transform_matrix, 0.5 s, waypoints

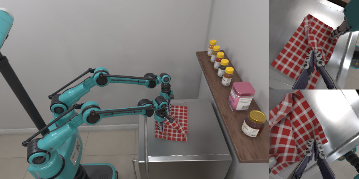R 706 114 897, 0 0 -100, -82 -58 0, 2. L 765 228 939, 7 -37 -93, -82 -55 16, 2. Camera 648 -742 2005, -8 76 -65, 100 3 -9
right matrix: 0.578 -0.816 0.001 0.706 -0.816 -0.578 -0.001 0.114 0.002 0.000 -1.000 0.897; gripper: 0.002
left matrix: 0.566 -0.821 0.071 0.765 -0.750 -0.549 -0.370 0.228 0.343 0.156 -0.926 0.939; gripper: 0.002

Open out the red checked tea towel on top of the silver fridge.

right matrix: 0.577 -0.817 0.004 0.706 -0.817 -0.577 0.001 0.114 0.002 -0.003 -1.000 0.900; gripper: 0.000
left matrix: 0.566 -0.821 0.070 0.765 -0.750 -0.548 -0.370 0.228 0.343 0.157 -0.926 0.939; gripper: 0.001
